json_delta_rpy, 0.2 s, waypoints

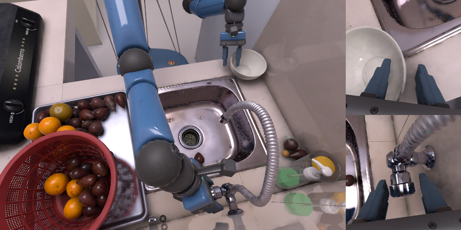R 669 -606 861, 59 12 -80, 65 -66 38, 51. L 524 -83 759, 41 -43 -81, -91 -20 -36, 42. Camera 577 -665 1332, -21 37 -91, 84 54 3

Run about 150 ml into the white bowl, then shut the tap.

{"right": {"position": {"x": -1.2, "y": -0.2, "z": 0.5}, "grip": 0.21}, "left": {"position": {"x": 0.2, "y": -0.1, "z": -0.4}, "grip": 0.02}}
